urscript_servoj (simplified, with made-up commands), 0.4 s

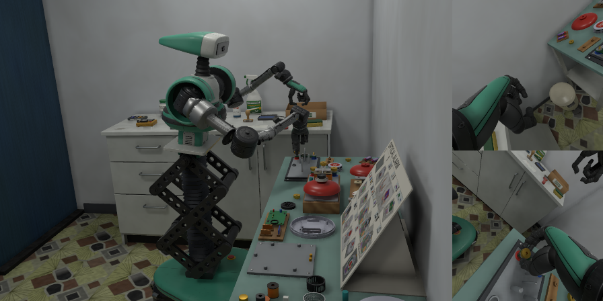R joints 64 23 -64 94 82 -72 -39, 444 55 48, 1 -1 -100, -13 99 -1, 23, tips 15 30 124, 24 68 125, 7 69 125, -10 40 60, -22 40 54. L joints 2 65 27 127 67 -86 19, 432 363 192, 0 0 -100, -100 9 0, 12, tips 18 -28 106, 18 -66 108, 6 -43 74, -10 -40 66, -22 -39 59. Torso joints 239. Base. Camera 647 -1959 648, -25 93 -28, 97 24 -7
right: servoj([1.1146, 0.4095, -1.1163, 1.6365, 1.4237, -1.2636, -0.6747])
right: rq_move(193)
right: set_thumb([0.015, 0.030, 0.124])
right: set_index([0.024, 0.068, 0.125])
right: set_middle([0.007, 0.069, 0.125])
right: set_ring([-0.010, 0.040, 0.060])
right: set_little([-0.022, 0.040, 0.054])
left: servoj([0.0337, 1.1336, 0.4735, 2.2205, 1.1758, -1.5011, 0.3279])
left: rq_move(224)
left: set_thumb([0.018, -0.028, 0.106])
left: set_index([0.018, -0.066, 0.108])
left: set_middle([0.006, -0.043, 0.074])
left: set_ring([-0.010, -0.040, 0.066])
left: set_little([-0.022, -0.039, 0.059])
set_torso([0.239])
set_base([0.000, 0.000, 0.0000])

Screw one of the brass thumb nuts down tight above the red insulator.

right: servoj([1.2218, 0.2058, -1.1403, 1.2752, 1.6661, -1.5982, -1.3758])
right: rq_move(210)
right: set_thumb([0.015, 0.035, 0.123])
right: set_index([0.024, 0.065, 0.125])
right: set_middle([0.006, 0.064, 0.125])
right: set_ring([-0.010, 0.040, 0.066])
right: set_little([-0.021, 0.039, 0.059])
left: servoj([0.0346, 1.1350, 0.4729, 2.2234, 1.1763, -1.5024, 0.3312])
left: rq_move(223)
left: set_index([0.017, -0.066, 0.107])
left: set_little([-0.021, -0.039, 0.059])
set_base([0.000, 0.000, 0.0002])
